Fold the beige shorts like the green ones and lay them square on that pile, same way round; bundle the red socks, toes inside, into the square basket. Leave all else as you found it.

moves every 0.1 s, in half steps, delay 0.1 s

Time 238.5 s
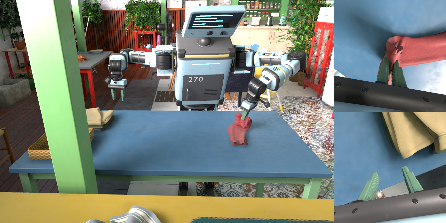C522 R421635633499600500404500528052e428580709 L606649580483595525433507426007e678573602

L492498492508494497500
L494498493508494497500
L496500494506496496500
L498500495503498497500
L499500497503498499500
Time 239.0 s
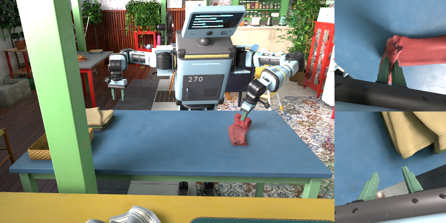C522 R421635633500600500404500528052e428580710 L604648578485594530437514423007e675573599

L498500499
hold
L500500500
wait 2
L500500500501498498500
L499500497
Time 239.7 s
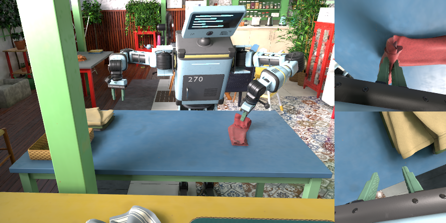C522 R421635633500600500404500528052e428580710 L604648578485594531438515423007e675573599

L497500497503498497500
L497500497503498497500
L498500495504496495500
L496500494505494493500
L494502493506494492500
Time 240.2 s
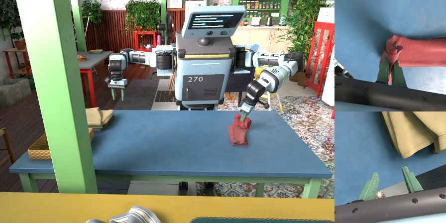C522 R421635633499600500404500528052e428580710 L603648576487593534442520421007e672573596

L495502491508494492500
L495500491508494492500
L495500491506494492500
L492502492506492492500
L494502493508492492500
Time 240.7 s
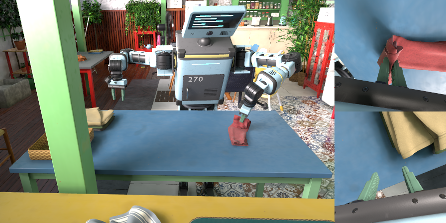C522 R421635633499600500404500528052e428580709 L602649574492592538447529420007e668573593

L495502491508494492500e478494486
L495502491508494492500
L495502491508494491500
L496502494508492491500
L494502493506492492500
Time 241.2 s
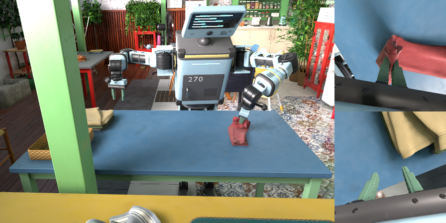C522 R421635633500600500404500528052e428580710 L600649572496589545456539419007e661573589

L494502493506494492500
L495504491506494492500
L495506491506492492500
L494506493508492492500
L494504493508492492500
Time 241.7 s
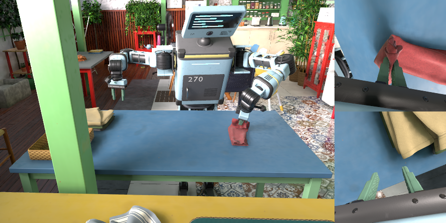C522 R421635633499600500404500528052e428580709 L598650570500586551465547419007e655574586

L496506494506492492500
L496508494506492492500
L494508493508494492500
L494506493508494492500
L494508493506492492500
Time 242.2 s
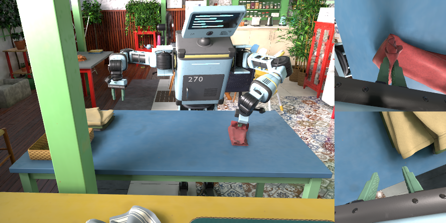C522 R421635633499600500404500528052e428580709 L597652568502583556473554420007e651576584

L496508494506492492500
L496508494506492492500
L496508494506494492500
L496510494506494492500
L494512493506492492500
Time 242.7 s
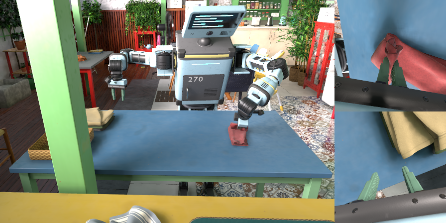C522 R421635633499600500404500528052e428580709 L596654566505579561483560422007e645579581

L496510494506492492500
L496508494505494493500
L497508497505496493500
L498508499
L499506497502498496500
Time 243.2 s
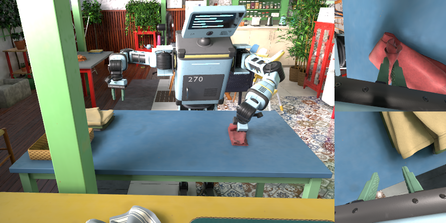C522 R421635633500600500404500528052e428580710 L595657565506576565492565425007e639583580

hold
hold
hold
hold
L499498487500500500521
L498496471
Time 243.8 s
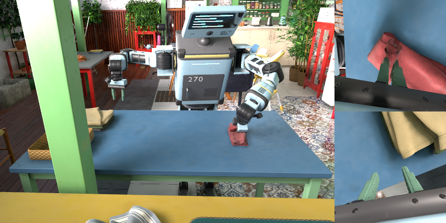C522 R421635633500600500404500528052e428580710 L595657564507575565493566425007e639583580

L495494465
L496492468497500501500
L496490474493500501500
L498486480488500502500
L498484484488500502500
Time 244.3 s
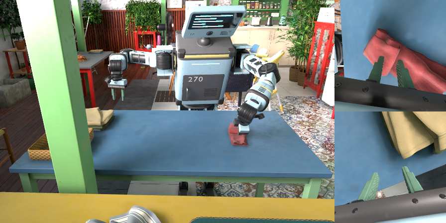C522 R421635633499600500404500528052e428580709 L594655556506578563492563423028e634584579

L500482489488500502500
L500488496
hold
hold
L500496500497500501526
L499492502494502499500
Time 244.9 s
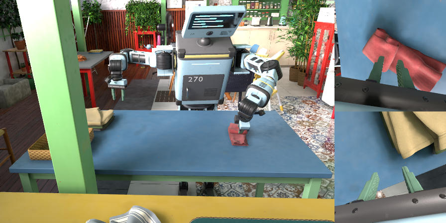C522 R421635633500600500404500528052e428580710 L594652554506582558492558419029e636580579

L500484504489504500500e514472502
L501478507487506501500e522464505
L502472510483508504500e531462509
L500472511481508505500e532460512
L501480513481510505500e529462513
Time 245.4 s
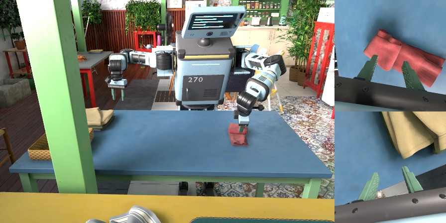C522 R421635633500600500404500528052e428580709 L594646556507588546486547413054e643570581

L503486514481510503500
L503492514481510505500
L502498516482512505500
L503500519484514506500
L503500519483512508500
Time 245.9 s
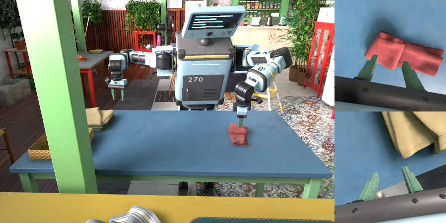C522 R421635633500600500404500528052e428580710 L594644560507595531477532408054e649564584

L503498519483512508500
L502498520483514508500
L504500521482512505500
L505500524482512505500
L505500524483514508500
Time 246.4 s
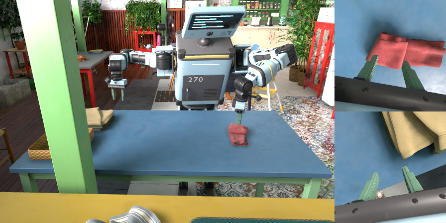C522 R421635633500600500404500528052e428580710 L595644565504599514464515408054e657561589

L505500524483514508500
L504500526484512506500
L504498526484512506500
L505498524484512506500e526492520
L506500522487510505500e519490517
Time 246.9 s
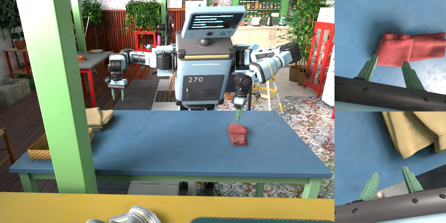C522 R421635633500600500404500528052e428580710 L597644573498600497451496413054e667558595

L504500515492506503500
L502500510495504502500
L500500504
hold
hold
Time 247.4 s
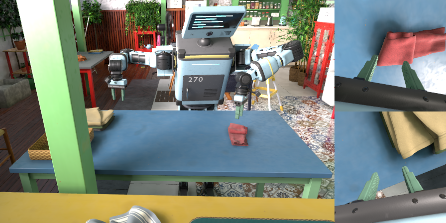C522 R421635633500600500404500528052e428580710 L598644576495599490448489415054e669558597

L500510504499504502489
L502522512497510503500
L501532513496514505500
L499538513496516505500
L500544509496514505500
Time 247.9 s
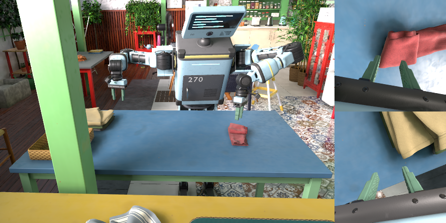C522 R421635633500600500404500528052e428580709 L598648578492599489443486419043e670560597

L498546504496512505500
L498542499497508503500e510546498
L496536498497504501500
L499520497
hold
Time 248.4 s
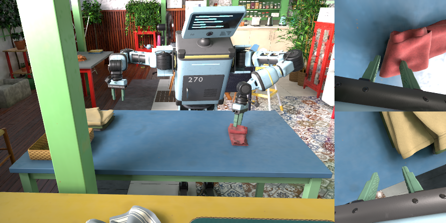C522 R421635633499600500404500528052e428580710 L597660579488598487436482425043e672571596

L500500500
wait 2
L500502500
L500504500
hold
L498502499
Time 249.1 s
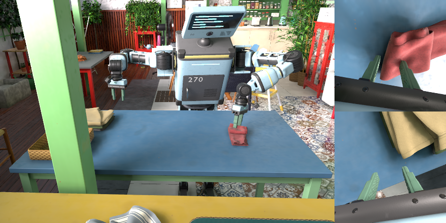C522 R421635633500600500404500528052e428580710 L597661579488598486436482425043e672571596

L498502499
L500502500
L500504500
hold
hold
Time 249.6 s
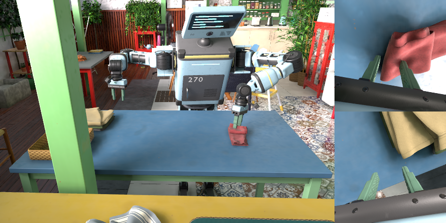C522 R421635633500600500404500528052e428580710 L597661579488598486436482425043e672572596

L500502500
L500504500
hold
hold
L498502499
L498504499
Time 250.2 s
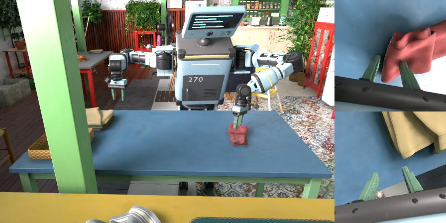C522 R421635633500600500404500528052e428580710 L597662579488598486436482425043e671572596

hold
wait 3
L499502497499500502489
L497504497496500505500
L497504497492500508500
L497504497490500509500
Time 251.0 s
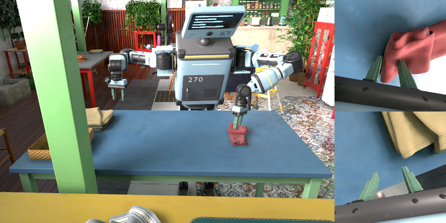C522 R421635633500600500404500528052e428580710 L597662578486598485436479426033e672573596

L497504497493500506500
L498502499497500503500
L498504499
hold
hold
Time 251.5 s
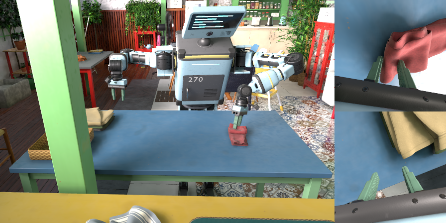C522 R421635633500600500404500528052e428580709 L596662577482596479437473427032e674575598

L499504497498500504490
L495504496493500506500
L494504493490500509500
L498502495490500509497
L498504495492500508500
hold
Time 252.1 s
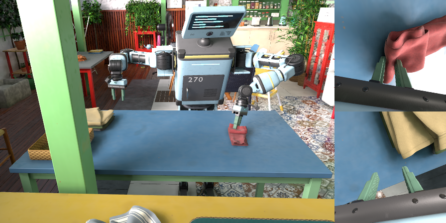C522 R421635633500600500404500528052e428580710 L595662576477594473439465429021e677577600

hold
hold
L499504497499500502490
L497504497494500504490
L497504497491498507493
